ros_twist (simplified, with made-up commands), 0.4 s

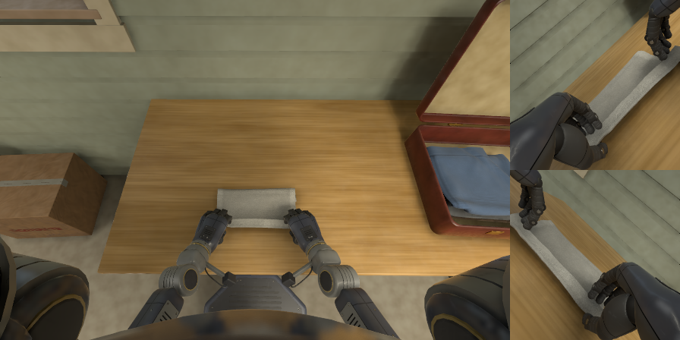R 315 -106 828, 34 13 -93, 87 33 36, 22, tips 15 28 124, 21 65 125, 4 66 125, -12 66 122, -28 68 109. L 311 98 828, 35 -12 -93, -88 29 -37, 21, tips 15 -29 125, 21 -65 126, 4 -65 125, -12 -66 122, -28 -68 109. Base. Head 1 60. Camera 97 1 1561, 50 1 -87, 2 -100 0

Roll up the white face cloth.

right_twist: {linear: {x: -0.037, y: -0.010, z: 0.010}, angular: {x: -0.08, y: 0.21, z: 0.00}}
right_gripper: {position: 0.028}
right_thumb: {thumb_x: 0.000, thumb_y: -0.005, thumb_z: 0.000}
right_index: {index_x: 0.000, index_y: 0.007, index_z: 0.000}
right_middle: {middle_x: 0.000, middle_y: 0.005, middle_z: 0.000}
right_ring: {ring_x: 0.000, ring_y: 0.005, ring_z: 0.000}
right_little: {little_x: 0.001, little_y: 0.005, little_z: 0.000}
left_twist: {linear: {x: -0.038, y: 0.008, z: 0.009}, angular: {x: 0.07, y: 0.20, z: 0.00}}
left_gripper: {position: 0.028}
left_thumb: {thumb_x: 0.000, thumb_y: 0.003, thumb_z: 0.000}
left_index: {index_x: 0.000, index_y: -0.007, index_z: 0.000}
left_middle: {middle_x: 0.000, middle_y: -0.006, middle_z: 0.000}
left_ring: {ring_x: 0.000, ring_y: -0.005, ring_z: 0.000}
left_little: {little_x: 0.001, little_y: -0.006, little_z: 0.000}
cmd_vel: {linear: {x: 0.000, y: 0.000}, angular: {z: 0.000}}
head: {pan: 0.00, tilt: 0.00}
